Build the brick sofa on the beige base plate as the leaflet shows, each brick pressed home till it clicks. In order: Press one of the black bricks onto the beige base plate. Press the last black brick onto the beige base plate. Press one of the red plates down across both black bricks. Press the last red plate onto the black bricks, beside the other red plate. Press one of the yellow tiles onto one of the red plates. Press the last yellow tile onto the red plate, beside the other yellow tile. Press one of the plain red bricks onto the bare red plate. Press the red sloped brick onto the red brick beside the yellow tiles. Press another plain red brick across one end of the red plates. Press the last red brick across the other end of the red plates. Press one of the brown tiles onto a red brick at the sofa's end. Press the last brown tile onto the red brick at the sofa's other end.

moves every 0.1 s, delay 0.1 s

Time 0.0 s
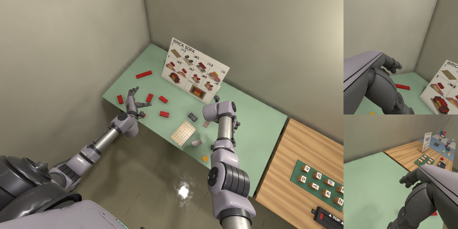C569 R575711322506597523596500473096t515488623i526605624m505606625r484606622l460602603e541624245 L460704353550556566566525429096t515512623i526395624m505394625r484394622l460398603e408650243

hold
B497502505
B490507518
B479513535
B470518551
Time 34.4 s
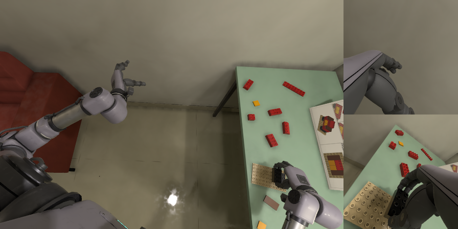C569 R617694250500600499525501597057t514511624i524583625m505584625r488543556l472540550e563648165 L460649353550556566566525429096t515512623i526394624m505394625r484394622l460398603e379626266

R473516503500499501500
R489517501
R499511500
R501504500500500501500
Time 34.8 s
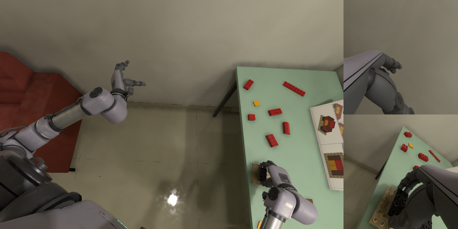C569 R607700251499600499524501597057t514511624i524583625m505584625r488543556l472540550e551653166 L460649353550556566566525429096t515512623i526394624m505394625r484394622l460398603e379626266

R500500500
hold
R500500500
R500502501
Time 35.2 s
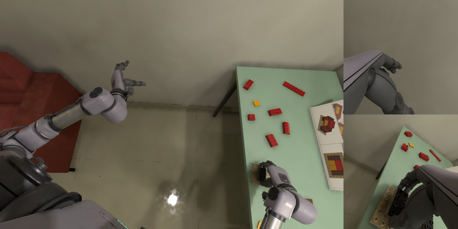C569 R607700251498600499524501597057t514511624i524583625m505584625r488543556l472540550e551653166 L460649353550556566566525429096t515512623i526394624m505394625r484394622l460398603e379626266

R500504501
R500504501
R501504500
R501503500
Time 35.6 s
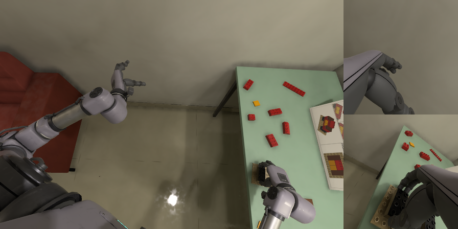C569 R607702251498600499524501597057t514511624i524583625m505584625r488543556l472540550e551653167 L460649353550556566566525429096t515512623i526394624m505394625r484394622l460398603e379626266

R500503500
R499503500499500500500
hold
R500501500
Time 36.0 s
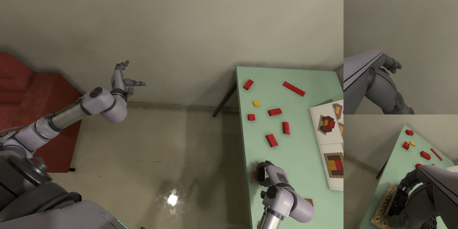C569 R607703251498600498524502597057t514511624i524583625m505584625r488543556l472540550e550653167 L460649353550556566566525429096t515512623i526394624m505394625r484394622l460398603e379626266

hold
hold
R499504499
R498508498t506543487
R497511497500500500500
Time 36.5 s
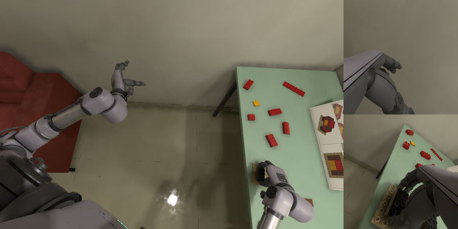C569 R607703251499600499524502597057t514511624i524583625m505583625r488543556l472540550e550653167 L460649353550556566566525429096t515512623i526394624m505394625r484394622l460398603e379626266

R496514496
R496515496t504543488i498478497
R496516495
R495516495
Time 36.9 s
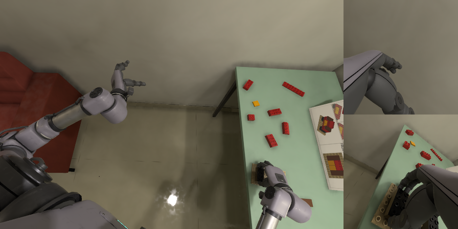C568 R607705251499600499524501597057t514511624i524583625m505583624r488543556l472540550e549653167 L460650353550556566566525429096t515512623i526394624m505394625r484394622l460398603e379626266

R495518495
R494518494
hold
hold
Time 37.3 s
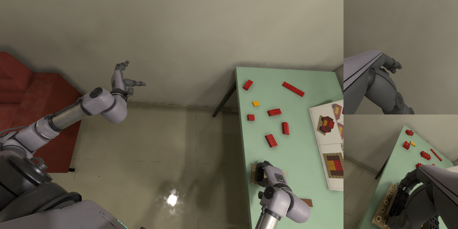C568 R607705251500600500524500597057t514511624i524583625m505583624r488543556l472540550e549653167 L460650353550556566566525429096t515512623i526394624m505394625r484394622l460398603e379626266

hold
R497509497499500501500t502523497i499489499m500490499
R500502500500500500500t501500500i500499500m500499500
R500501500t500499500i500501500m500500501
R500502500m500501500
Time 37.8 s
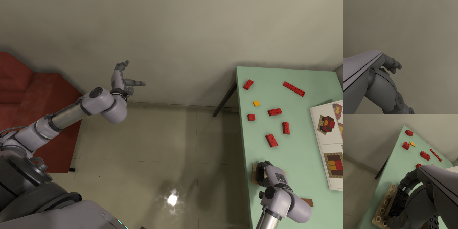C569 R607704251500600500524500597060t514508624i524583625m505583624r488543556l472540550e549653167 L460649353550556566566525429096t515512623i526394624m505394625r484394622l460398603e379626266

Rt500501500i500501500
Rt500501500i500501500m500501499
Rt500496500i500505500m500505500
Rt501492500i501508501m500509501r500498504l500499504
Ri501507500m500509501r500497506
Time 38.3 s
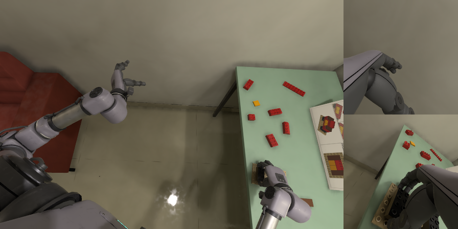C569 R607705251500600500524500597064t514507624i524586625m505586624r488543556l472540550e549653167 L460649353550556566566525429096t515512623i526394624m505394625r484394622l460398603e379626266

R500495500t501497500i500503500m500504500r500497507l500499504
R500489500t500501500i500499500r500499506l500499505
R500482500m500498500
R500477500m500498500l500499504
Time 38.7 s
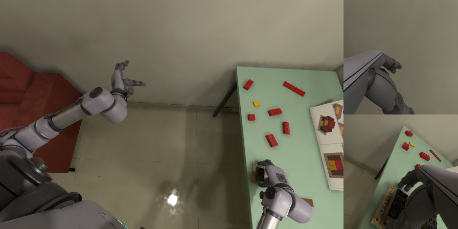C569 R607703251500600500524500597077t515501624i525592625m505594625r489540564l473538556e550653167 L460649353550556566566525429096t515512623i526394624m505394625r484394622l460398603e379626266

R500479500m500498500r500500501
R501484500
R500491500
hold
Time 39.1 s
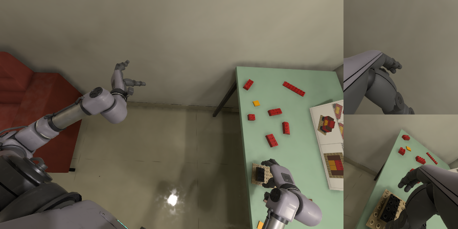C569 R607694251500600500524500597075t515502624i525591626m505592625r489540566l473537559e552652165 L460649353550556566566525429096t515512623i526394624m505394625r484394622l460398603e379626266

hold
hold
hold
B501500503
B504499511
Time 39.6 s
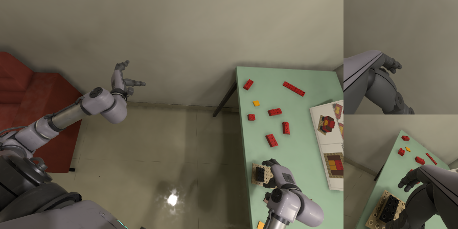C569 R607693251500600500524500597074t515502624i525591626m505591625r489540566l473537560e552652165 L460649353550556566566525429096t515512623i526394624m505394625r484394622l460398603e379626266

B508497521
B511496530
B514496539
B518495548
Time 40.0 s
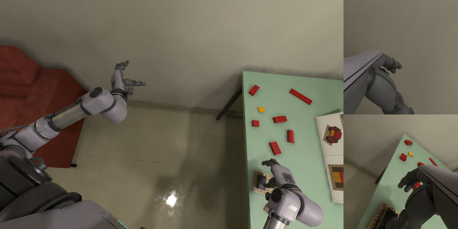C569 R607693251500600500524500597074t515502624i525591626m505591625r489540566l473537560e551652164 L460649353550556566566525429096t515512623i526394624m505394625r484394622l460398603e379626267

B521494555
B523493561
B525493568
B527493573
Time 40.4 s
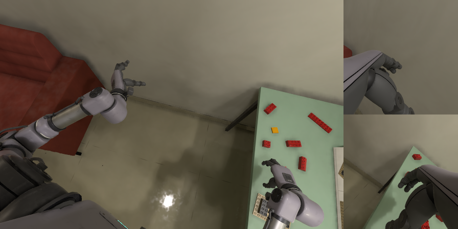C569 R607693251500600500524500597074t515502624i525591626m505591625r489540566l473537560e550652163 L460649353550556566565525429096t515512623i526394624m505394625r484394622l460398603e379626268

B529492577
B530492579
B531492582
B531492583
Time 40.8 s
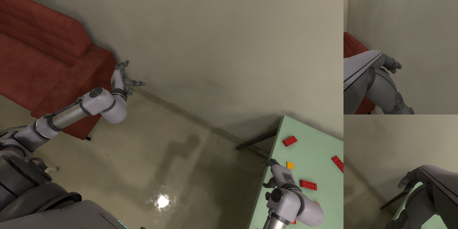C569 R607694251500600500524500597074t515502624i525591626m505591625r489540566l473537560e549652162 L460649353550556566565525429096t515512623i526394624m505394625r484394622l460398603e379626269

B530492582
B530494581
B530496578
B529496574
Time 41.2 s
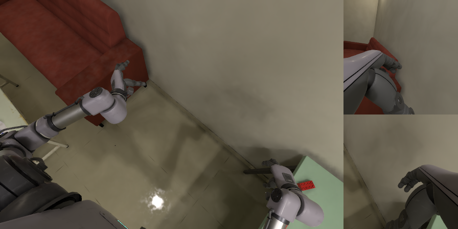C569 R607694251500600500524500597074t515502624i525591626m505591625r489540566l473537560e550652162 L460650352550556566565525429096t515512623i526394624m505394625r484394622l460398603e379626268

B526495570
B524494565
B522493559
B519494552
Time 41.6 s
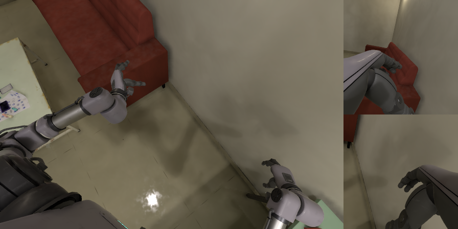C569 R607694251500600500524500597074t515502624i525591626m505591625r489540566l473537560e550652163 L459649353550556566565525429096t515512623i526394624m505394625r484394622l460398603e379626268

B516495543
B513496534
B509497525
B506498517
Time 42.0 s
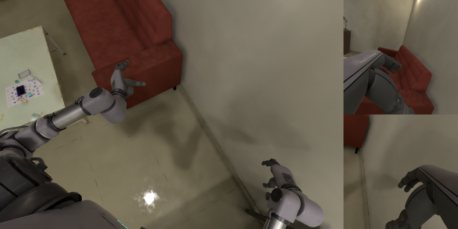C568 R607694251500600500524500597074t515502624i525591626m505591625r489540566l473537560e551652164 L460649353550556566566525429096t515512623i526394624m505394625r484394622l460398603e379626267

hold
hold
hold
hold
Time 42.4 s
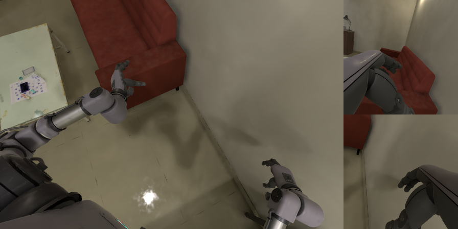C569 R607694251500600500524500597074t515502624i525591626m505591625r489540566l473537560e552652165 L460649353550556566566525429096t515512623i526394624m505394625r484394622l460398603e379626266

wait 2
Rt500499500i500502500m500495500
Rt500495501i500506501m500479493
Rt500490500i501510500m500458472
Rt500488499i501511499m500460456
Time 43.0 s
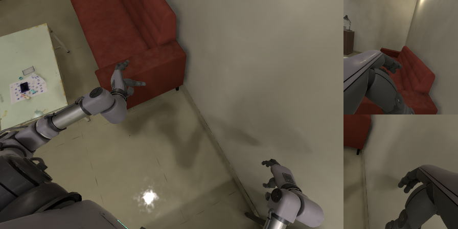C569 R607694251500600500524500597074t515500624i525594626m505584623r489540566l473537560e552652165 L460649353550556566566525429096t515512623i526394624m505394625r484394622l460398603e379626266

Rm500476463
Rm500493481
Rm500498493
Rm500500495
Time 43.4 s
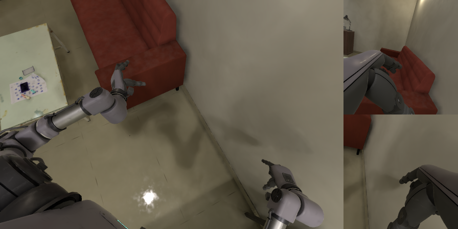C569 R607694251500600500524500597071t515488623i526605625m505543580r489540566l473537560e552652165 L460649353550556566566525429096t515512623i526394624m505394625r484394622l460398603e379626266

R501500499t501501500i500496501
R505500492500502499500t500504501i499493501
R512500483500505499500t500507501i499490501
R520501470499509498500t500509501i499490500
